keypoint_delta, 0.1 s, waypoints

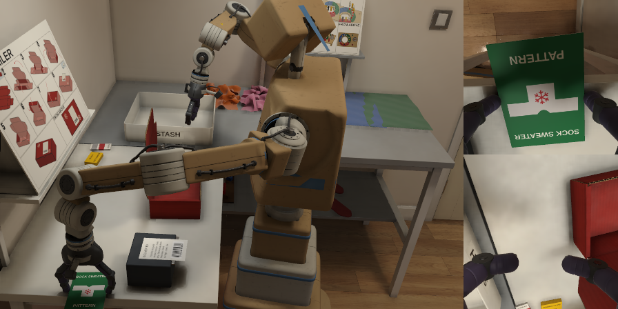R -104 718 1392, -17 97 -14, -16 -17 -97, 39, tips 0 -28 130, 0 27 131. L -303 864 769, 0 100 0, -100 0 0, 85, tips 0 53 146, 0 -49 146. Base. Camera 1680, 3 52 86, 100 -6 0

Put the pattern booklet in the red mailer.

R500500500499499496501501505t500501500i500500500 L500495495484501500515501501t500510500i500489500 B500500500
